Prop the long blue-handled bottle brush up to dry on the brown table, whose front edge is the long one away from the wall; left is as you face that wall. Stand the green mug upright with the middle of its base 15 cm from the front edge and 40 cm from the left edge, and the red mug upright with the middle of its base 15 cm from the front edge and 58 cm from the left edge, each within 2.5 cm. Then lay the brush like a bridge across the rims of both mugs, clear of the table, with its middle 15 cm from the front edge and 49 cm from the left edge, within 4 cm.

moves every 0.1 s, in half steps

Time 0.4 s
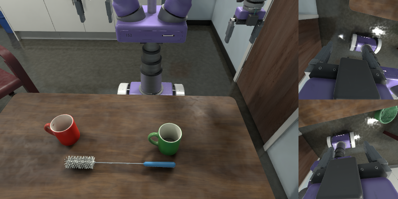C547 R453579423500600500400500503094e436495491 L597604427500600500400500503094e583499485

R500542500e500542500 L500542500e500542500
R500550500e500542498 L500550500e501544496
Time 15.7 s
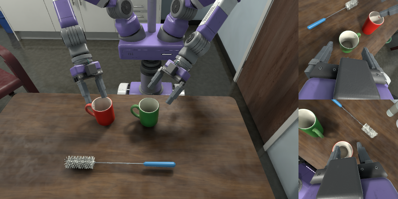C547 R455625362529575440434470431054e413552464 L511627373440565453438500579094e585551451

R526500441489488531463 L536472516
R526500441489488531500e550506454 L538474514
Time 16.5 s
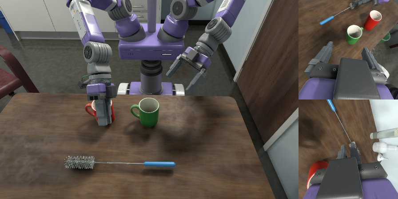C547 R466628337508571430471435430017e436558444 L529617378440565453438500579094e596547464

R517540456488488533500 L544480505
R514548462489488531500 L544480505
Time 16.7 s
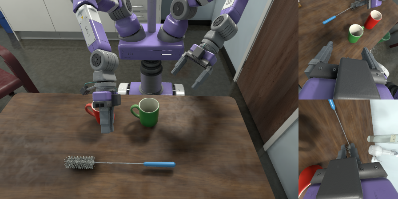C547 R468633333502569427483429432017e442561440 L534615378440565453438500579094e598546468

R513550468487488528500 L541480507
R511546473490490523500 L534484506
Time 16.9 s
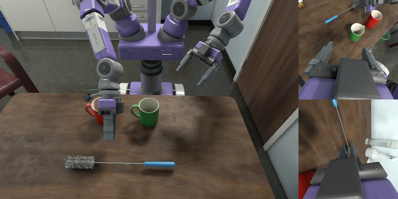C547 R469638329499566425493425435017e447565437 L538612379440565453438500579094e599546470

R510538479493494515500 L526488504
R504522488 L512494502
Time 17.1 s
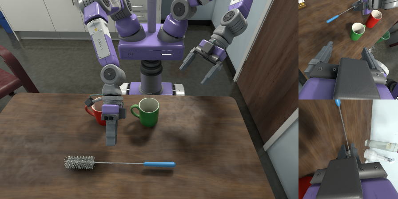C547 R470642327497564423498423436017e450568435 L541611380440565453438500579094e600546472

hold
R500500500 L500500500
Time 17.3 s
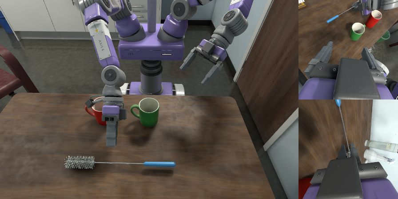C547 R470642327497564423498423436017e451569435 L541611380440565453438500579094e601546473

hold
hold
hold
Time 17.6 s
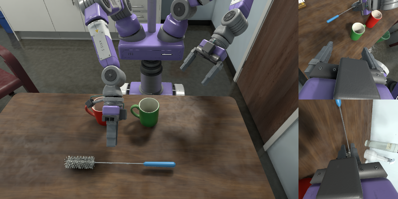C547 R470642327497564423498423436017e451569435 L541611380440565453438500579094e601546472

R498524473500498500500
R498548449
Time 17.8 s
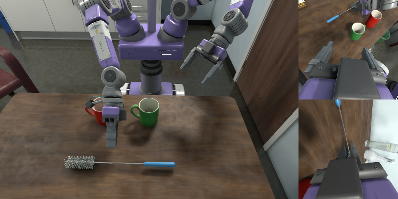C547 R470644325498564423498423436017e451572434 L541611380440565453438500579094e601546472

R499552445
R497536457
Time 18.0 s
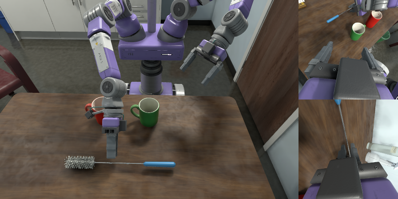C547 R470650319498564423498423436017e453583431 L541611379440565453438500579094e601546472

R496522475500500500500
R498512488500500500483
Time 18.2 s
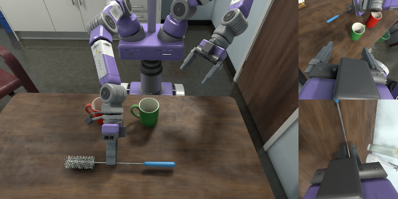C547 R470653316498564424498423436017e454589429 L541611380440565453438500579094e601546472

R497504493
R499500496
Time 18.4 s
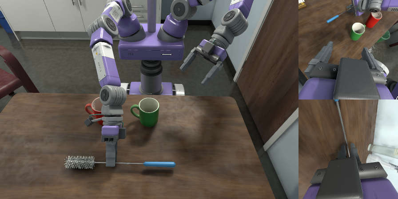C547 R469653315498564423498423436015e455591429 L541611380440565453438500579094e601546472

R500502498
hold
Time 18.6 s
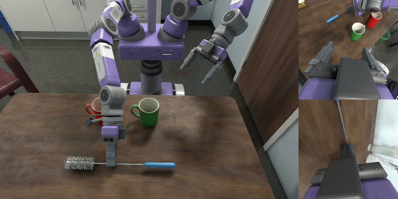C547 R469653315498564423498423436003e455591429 L541611380440565453438500579094e601546472

hold
hold
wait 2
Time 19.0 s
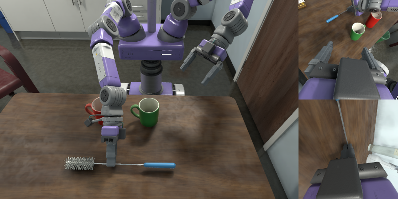C547 R469653315498564423498423436003e455591429 L541611380440565453438500579094e601546472

R500472500
R500448502502500500500
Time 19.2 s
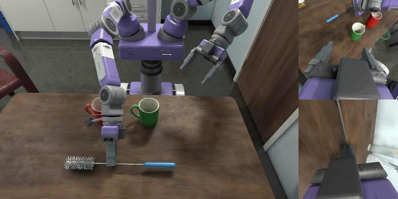C547 R469651315498564423498423436003e455590429 L541611380440565453438500579094e601546472

R501450516510500502500
R500466535518500501500
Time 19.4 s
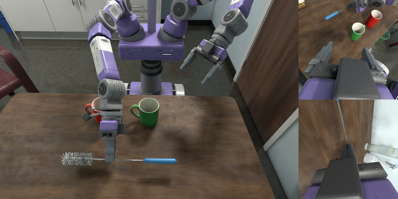C547 R469646316498567425499425433003e453585430 L541611380440565453438500579094e601546472

R500464549526502500500
R500458563534502502500
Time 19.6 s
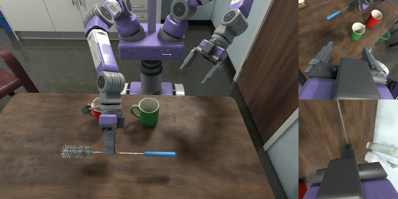C547 R469642321497573432498432427003e451580431 L541611380440565453438500579094e601546472

R502452571538500500500
R500452573538500500500
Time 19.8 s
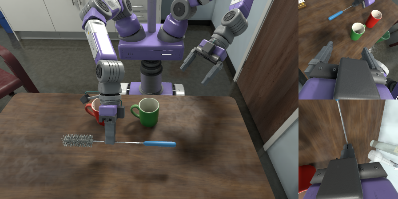C547 R470636329497582443498442418003e450574433 L541611380440565453438500579094e601546472

R500454573540502501500
R502456575540502501500
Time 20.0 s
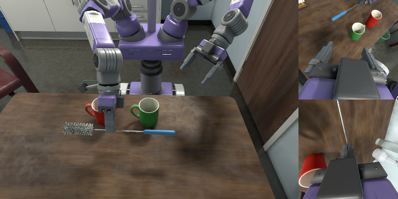C547 R469631337496589455498455411003e449570434 L541611380440565453438500579094e601546472

R503462580538502500500e499480508
R500472583538502500500
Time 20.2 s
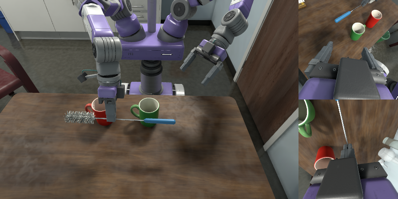C547 R470627346496595468497468405003e449568436 L541611380440565453438500579094e601546472

R499486589540502503500
R502500587538500502500
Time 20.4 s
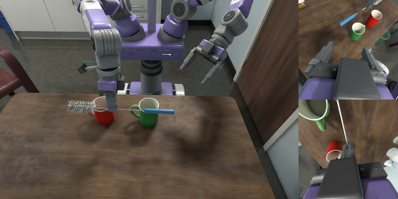C547 R470625355495598482497482402003e448565437 L541611380440565453438500579094e601546472

R502512573532500501500
R499516553524502500500
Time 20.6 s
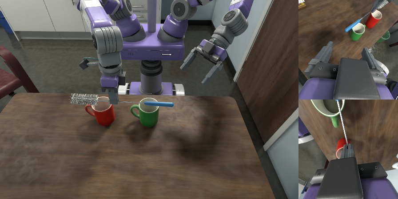C547 R470626363495600494497494400003e447564437 L541611380440565453438500579094e601546472

R499512528514502500500
hold
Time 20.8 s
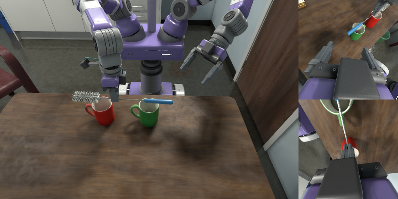C547 R470627367495600500496500400003e447565437 L541611380440565453438500579094e601546472

R500502500
hold
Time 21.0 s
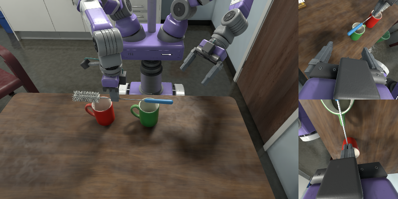C547 R470627367495600500496500400003e447565437 L541611380440565453438500579094e601546472

hold
hold
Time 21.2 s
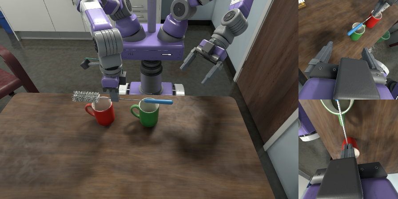C547 R470628367495600500496500400003e447565437 L541611380440565453438500579094e601546472

R500512500
R498522500
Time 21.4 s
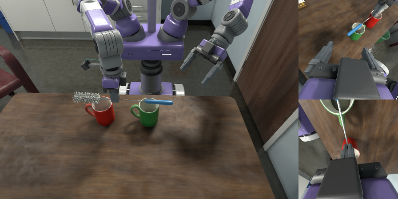C547 R470629367495600500496500400003e447565437 L541611380440565453438500579094e601546472

R498520500
R498510500500500500533
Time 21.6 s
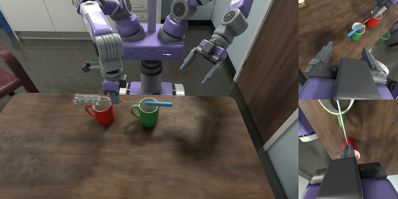C547 R470631367495600500496500400003e447566437 L541611380440565453438500579094e601546472

R500504500
R500504500
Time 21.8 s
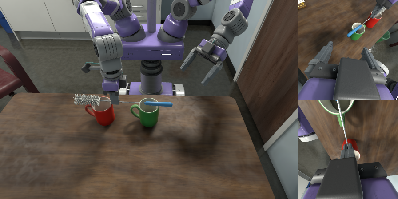C547 R470631367495600500496500400003e447566437 L541611380440565453438500579094e601546472

hold
hold
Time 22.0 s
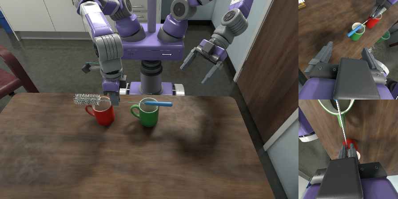C547 R470632367495600500496500400020e447566437 L541611380440565453438500579094e601546472

hold
hold
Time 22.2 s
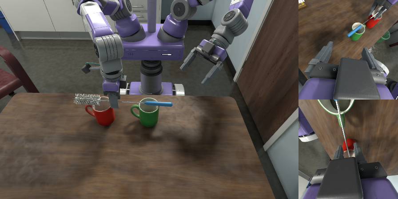C547 R470632367495600500496500400036e447566437 L541611380440565453438500579094e601546472

hold
hold
hold
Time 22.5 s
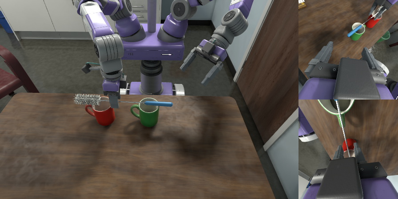C547 R470632367495600500496500400036e447566437 L541611380440565453438500579094e601546472

R500476502
R497452504
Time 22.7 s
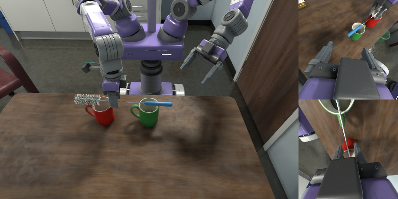C547 R470630367495600500496500400036e447565437 L541611380440565453438500579094e601546472

R486430514
R471422526
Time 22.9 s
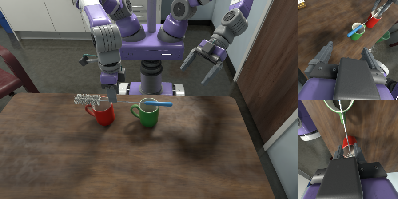C547 R468622368495600500496500400036e446562439 L541611380440565453438500579094e601546472

R457424537
R450436544
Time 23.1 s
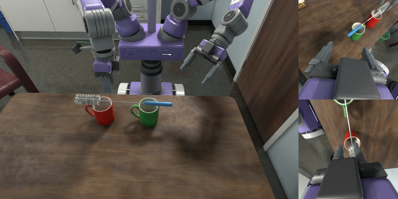C547 R464614372495600500496500400036e443556443 L541611380440565453438500579094e601546472

R455450539e457464541
R465464529
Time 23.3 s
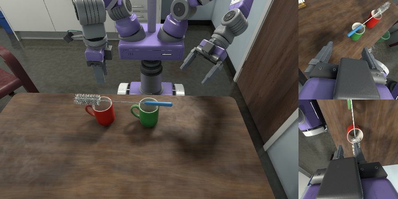C547 R459608377495600500496500400036e438551448 L541611380440565453438500579094e601546472

R479482515
R495494505
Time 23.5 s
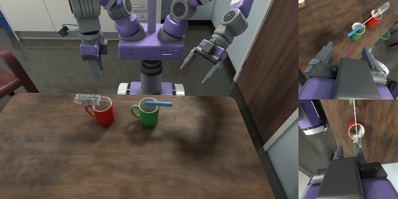C547 R456606379495600500496500400036e436550450 L541611380440565453438500579094e601546472

hold
R500500500
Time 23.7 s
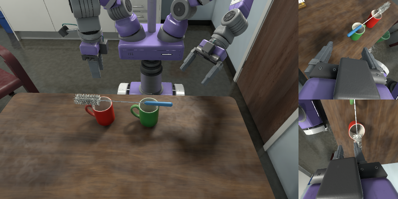C547 R456606379495600500496500400036e436550450 L541611380440565453438500579094e601546472

hold
hold
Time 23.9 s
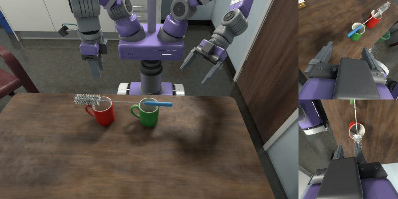C547 R456606379495600500496500400036e436550450 L541611380440565453438500579094e601546472

hold
hold
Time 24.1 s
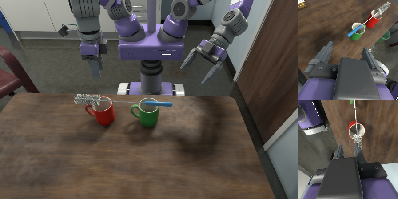C547 R456606379495600500496500400036e436550450 L541611380440565453438500579094e601546472

hold
hold
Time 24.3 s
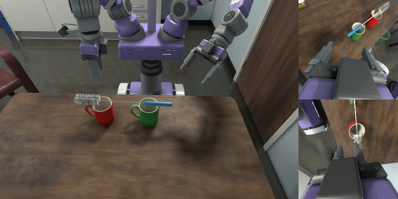C547 R456606379495600500496500400036e436550450 L541611380440565453438500579094e601546472

done
